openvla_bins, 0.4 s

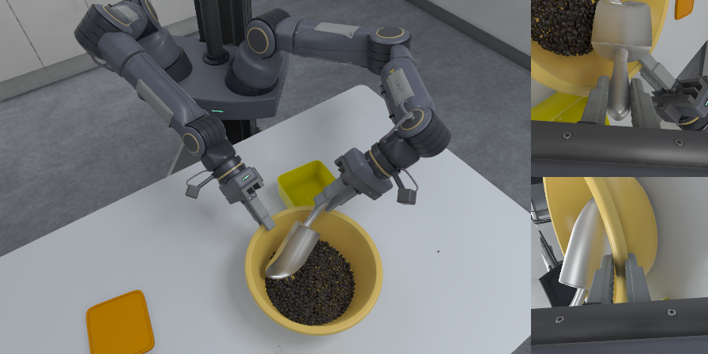R 3 98 795, 57 82 8, -37 17 91, 11. L 118 50 759, -69 57 44, -70 -38 -60, 21. Camera 778, -1 -61 -79

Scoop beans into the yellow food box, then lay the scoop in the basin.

128 128 128 128 128 128 22 128 145 138 115 98 119 0
